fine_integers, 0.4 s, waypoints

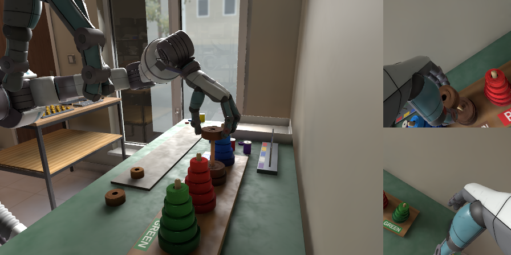R 784 -230 1214, 0 0 -100, 100 0 0, 119, tips 21 -14 152, 30 130 154, 6 130 155. L 880 189 1032, 0 0 -100, -100 2 0, 59, tips 22 -19 153, 30 -96 155, 6 -99 155. Base. Camera 1054 -468 1246, -32 90 -29, 94 33 -1
78440,-22984,121419,-22215,-22201,5,11900,2132,-1358,15191,2995,12960,15360,575,13028,15451,87970,18902,103180,-22026,22386,33,5852,2191,-1861,15314,3020,-9645,15462,572,-9863,15463,0,0,0

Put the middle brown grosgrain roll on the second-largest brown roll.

78450,-22990,121416,-22218,-22201,7,11900,2125,-1353,15192,2996,12954,15362,572,13022,15453,88001,18855,96938,-22036,22392,41,4374,2263,-3607,15093,2993,-8676,15343,590,-9113,15316,4,-4,-1
